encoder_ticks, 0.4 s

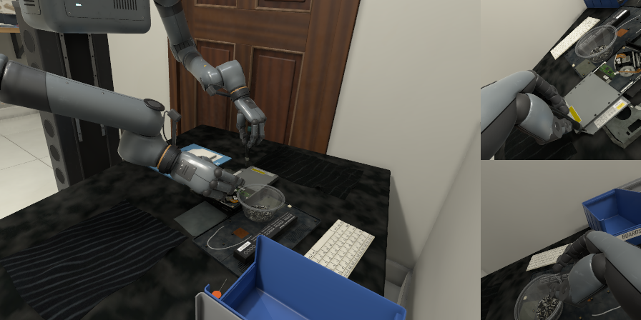R joints 37 44 -73 97 152 32 -18, 551 -1 628, 30 81 -50, 94 -35 1, 8, tips 17 29 123, 25 63 125, 6 44 75, -13 40 66. L joints -21 38 -24 122 4 -52 32, 419 253 611, 1 2 -100, -99 10 -1, 8, tips 17 -34 123, 25 -58 124, 6 -58 124, -14 -43 56. Torso joints 526. Base. Camera 883 -468 960, -50 74 -44, 81 59 7
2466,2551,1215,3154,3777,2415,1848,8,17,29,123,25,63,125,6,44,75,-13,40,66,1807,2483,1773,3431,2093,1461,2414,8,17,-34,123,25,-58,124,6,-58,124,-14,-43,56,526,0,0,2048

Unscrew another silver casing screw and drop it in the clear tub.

2467,2549,1215,3152,3777,2415,1848,8,16,30,124,25,64,125,6,44,74,-13,40,66,1846,2190,1757,3323,1687,1165,2824,0,23,-70,106,23,-39,115,6,-40,113,-13,-42,57,526,0,0,2048
